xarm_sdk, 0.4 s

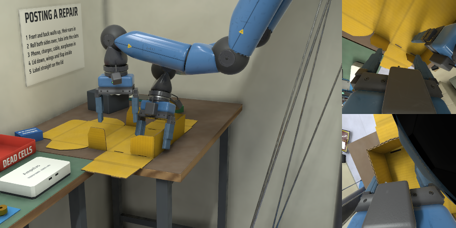R 454 203 22, 1 41 -91, 99 -15 -6, 84. L 542 245 105, -1 1 -100, -95 -31 1, 89. Base. Camera -39 1342 492, 34 -89 -29, -93 -36 0
right.set_servo_cartesian([454.4, 203.0, 21.8, -176.2, -24.1, 79.9])
right.set_gripper_position(759)
left.set_servo_cartesian([541.7, 245.0, 104.9, 179.6, 0.4, -72.2])
left.set_gripper_position(809)
base.move(0.0, 0.0, 0.0)

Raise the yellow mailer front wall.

right.set_servo_cartesian([453.2, 203.0, 11.3, -174.0, -23.7, 79.4])
right.set_gripper_position(763)
left.set_servo_cartesian([593.4, 239.3, 95.3, 179.9, -0.1, -97.3])
